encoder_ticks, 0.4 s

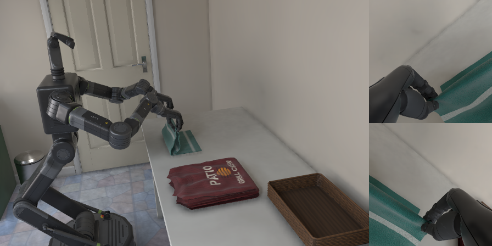R joints 68 35 -67 103 32 -79 61, 572 -128 947, 16 0 -99, 99 1 16, 0, tips 16 35 126, 22 49 125, 5 51 126, -12 47 122, -28 49 109. L joints 58 30 -54 104 25 -85 54, 567 121 948, 16 0 -99, -99 0 -16, 1, tips 14 -35 125, 21 -51 126, 5 -50 126, -12 -47 121, -28 -49 109. Torso joints 296. Base. Camera 322 -1808 1667, 16 91 -38, 98 -20 -7
2818,2446,1288,3215,2409,1151,2740,0,16,35,126,22,49,125,5,51,126,-12,47,122,-28,49,109,2711,2389,1431,3227,2335,1085,2658,1,14,-35,125,21,-51,126,5,-50,126,-12,-47,121,-28,-49,109,296,0,0,2048

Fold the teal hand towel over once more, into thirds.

2842,2394,1296,3078,2510,1150,2658,0,19,72,109,19,30,117,5,41,120,-12,47,122,-28,49,109,2745,2343,1438,3091,2420,1079,2591,0,18,-69,109,19,-32,117,5,-40,120,-12,-46,121,-28,-49,109,296,0,0,2048
